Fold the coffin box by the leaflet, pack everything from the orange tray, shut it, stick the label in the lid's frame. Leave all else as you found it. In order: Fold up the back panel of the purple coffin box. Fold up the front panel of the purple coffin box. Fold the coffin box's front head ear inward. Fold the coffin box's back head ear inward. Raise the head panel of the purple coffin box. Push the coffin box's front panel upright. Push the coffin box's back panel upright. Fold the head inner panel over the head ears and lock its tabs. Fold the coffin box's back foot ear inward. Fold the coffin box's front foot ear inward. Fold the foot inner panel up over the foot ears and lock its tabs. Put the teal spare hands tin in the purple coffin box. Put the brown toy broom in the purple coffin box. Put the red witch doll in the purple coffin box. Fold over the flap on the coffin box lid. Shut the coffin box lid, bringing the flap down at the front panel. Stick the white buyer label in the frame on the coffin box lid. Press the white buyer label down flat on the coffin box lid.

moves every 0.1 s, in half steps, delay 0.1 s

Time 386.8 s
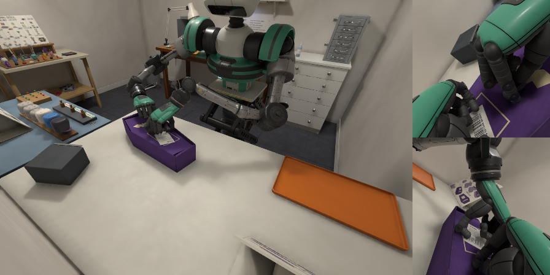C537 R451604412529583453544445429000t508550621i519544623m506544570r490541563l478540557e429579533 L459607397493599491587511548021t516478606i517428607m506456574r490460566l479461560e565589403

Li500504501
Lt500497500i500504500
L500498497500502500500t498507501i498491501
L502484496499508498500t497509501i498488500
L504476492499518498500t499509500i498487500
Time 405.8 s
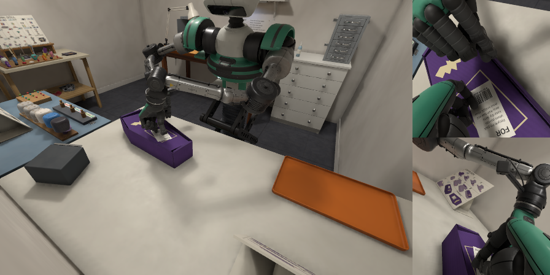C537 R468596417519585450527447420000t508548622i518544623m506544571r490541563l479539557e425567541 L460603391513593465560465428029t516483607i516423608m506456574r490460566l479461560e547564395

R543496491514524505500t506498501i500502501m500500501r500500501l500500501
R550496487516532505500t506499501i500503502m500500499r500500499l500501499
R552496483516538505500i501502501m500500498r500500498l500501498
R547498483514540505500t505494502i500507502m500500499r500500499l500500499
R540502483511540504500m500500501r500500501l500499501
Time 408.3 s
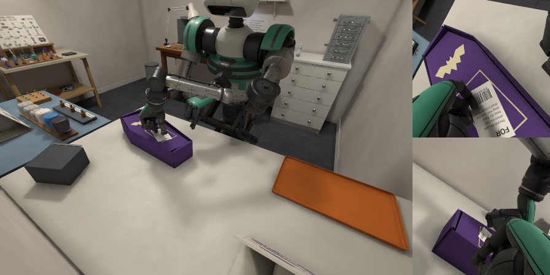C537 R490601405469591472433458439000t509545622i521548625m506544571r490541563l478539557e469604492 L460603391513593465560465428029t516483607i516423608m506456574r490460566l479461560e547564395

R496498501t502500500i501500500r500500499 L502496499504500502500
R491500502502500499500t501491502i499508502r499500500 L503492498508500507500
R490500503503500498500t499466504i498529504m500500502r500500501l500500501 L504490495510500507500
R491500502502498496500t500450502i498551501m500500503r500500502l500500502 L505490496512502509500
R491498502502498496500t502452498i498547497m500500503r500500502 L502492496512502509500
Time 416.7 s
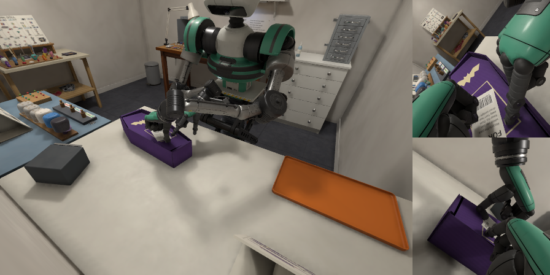C537 R481610406472592474432462438072t515488623i515606624m506544574r490541566l479539559e466606500 L461604392484599503559512420014t516487609i521458563m505460564r490460566l479461560e557574395

L496496508504502502500
L496494508505502504500
Ri505483505 L495494506505502504500
L495494506505500504500
Ri505482505 L495492506
L496492508500500500500
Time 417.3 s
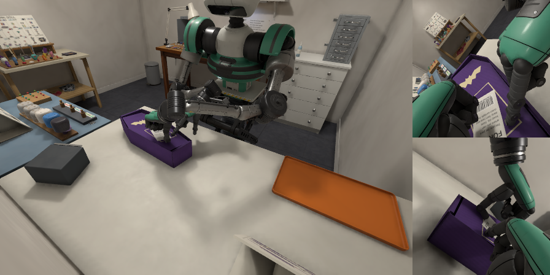C537 R481610406472592474432462438072t515488623i515606624m506544574r490541566l479539559e466606500 L461603392481598506558516420014t516488609i521458563m505460564r490460566l479461560e557575395

L494492509
L493494508494500495500
L492496509491500492500
L493498510487498490500
L493500510486498488500
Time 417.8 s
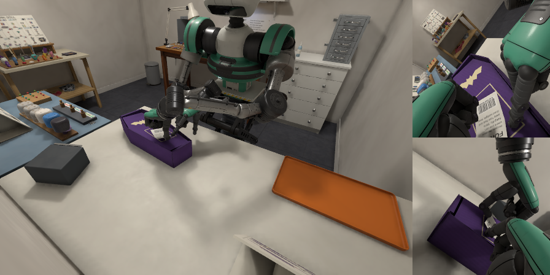C537 R481610406472592474432462438072t515488623i515606624m506544574r490541566l479539559e466606499 L461602393486599500559508420013t516487609i521458563m505460564r490460566l479461560e556573395

L492500509490500493500
hold
L495502506500500500500
hold
hold
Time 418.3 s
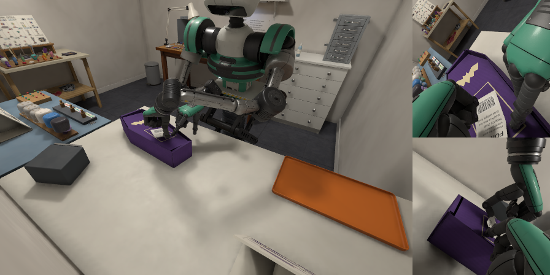C537 R481610406472592474432462438072t515488623i515606624m506544574r490541566l479539559e466606499 L460601393490599494560502420013t516487608i521458563m505460564r490460566l479461560e555571395

L493502508494500495500
Ri505482505 L491502512486500488500
L488502514478498484500
L490506513477498482500
L490508513477498482500
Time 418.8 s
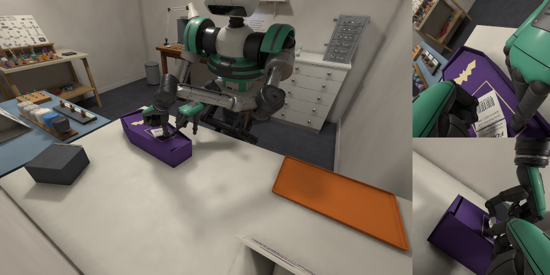C537 R481610406472592474432462438072t515488623i515606624m506544574r490541566l479539559e466606499 L460601394500598481561486422013t517487608i521458563m505460564r490460566l479461560e552568395

Ri505481505 L490510513477498482500
L490510513477498482500
L490512513476498481500
L490514513476496481500
L490516510476496481500
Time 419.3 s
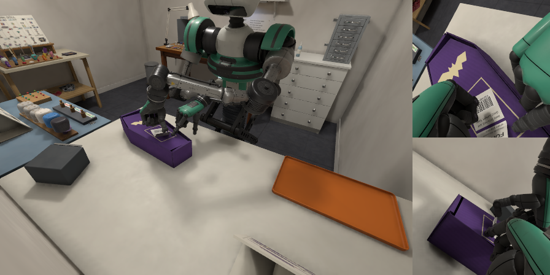C537 R481610406472592474432462438072t515488623i515606624m506544574r490541566l479539559e466606500 L459602395514592463559463429013t517487608i521458563m505460564r490460566l479461560e544563396

L492518506480498483500
L495518504482498486500
L496516501488498491500
Ri504480505 L497514500496500495500
hold
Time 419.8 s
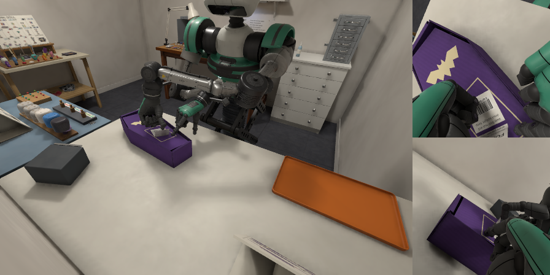C537 R481610406473593474432462438073t515488623i516606624m506544574r490541566l479539559e466606500 L458602396525582449555445438012t517486608i521458563m505460564r490460566l479461560e539560399

L499514496
hold
Ri504479505
L499514498500498497500
R503516498
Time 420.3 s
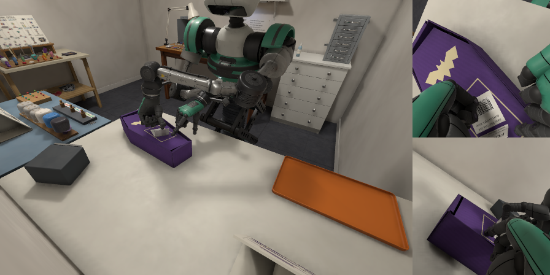C537 R481610406473593474432462437073t515488623i516606624m506544574r490541566l479539559e465606500 L459602396525582449555445438012t517486608i521458563m505460564r490460566l479461560e538560399

R503512498e496498495 L499514498498498497500
R503508498i503479505
R503504498
R503502498
R502498496
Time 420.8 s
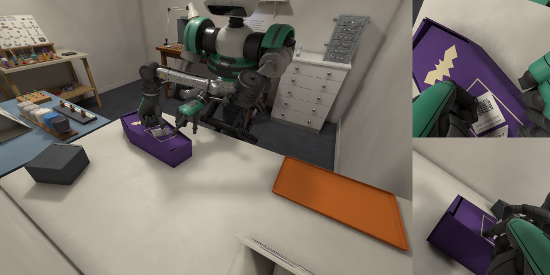C537 R481609406473593475432463437070t515488623i517602625m506544574r490541566l479539559e465605498 L458602396527581448555442440012t517486607i521458563m505460564r490460566l479461560e538560400

R498496494i501486503
R494496492i500490502
R490498490i500495501
R486500488i499499500
R484502489i499503499
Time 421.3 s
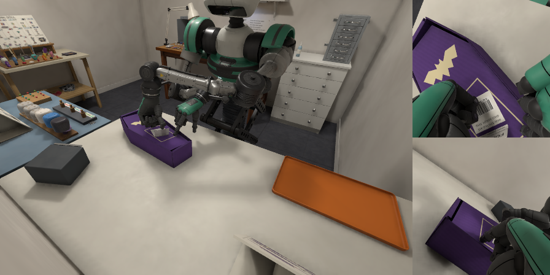C537 R480607404475594476432465436064t515488623i517590628m506544574r490541566l479539559e465604497 L459602396527581448555442440012t517486607i521458563m505460564r490460566l479461560e538560400

R483502490i499508498
R485502494i499509498
Ri499509498
Ri499507498
R499502498i499505498
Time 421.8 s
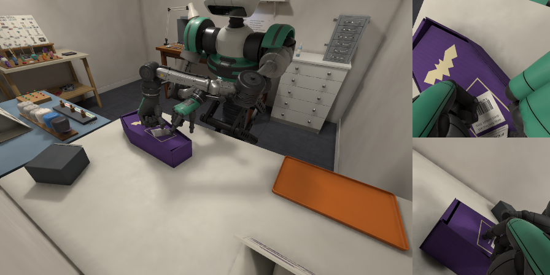C537 R478607403475594477432466435070t515488623i516602625m506544574r490541566l479539559e464604497 L458602396527581448555442440012t517486607i521458563m505460564r490460566l479461560e538560400

hold
hold
hold
R499502498
R498504497
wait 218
R496498498
R494496499
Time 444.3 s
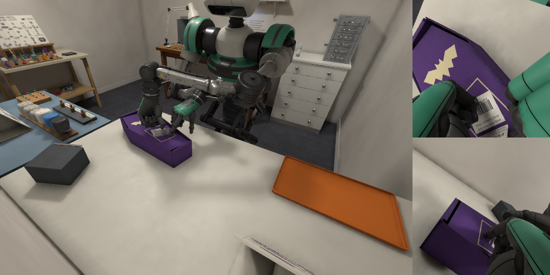C537 R478607403475594477432466435070t515488623i515602625m506544574r490541566l479539559e464604497 L458602396527581448555442440012t517486607i521458563m505460564r490460566l479461560e538560400

L500510497
R494500499 L500506497
R496500498 L500500497
L500494497507500502500
L499488496509502506500
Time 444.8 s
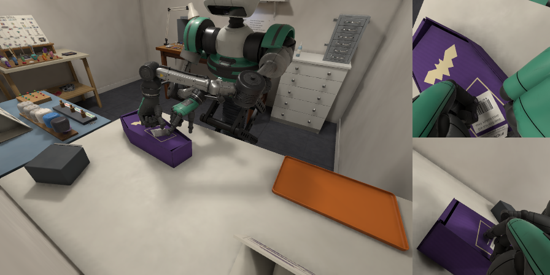C537 R477607403475594477432466435070t515488623i515602625m506544574r490541566l479539559e463604497 L459602396528581448555443439010t517484607i521458563m505460564r490460566l479461560e538560399

L499482496510502507500
L499486498
L500492500504500502500
hold
L500500500
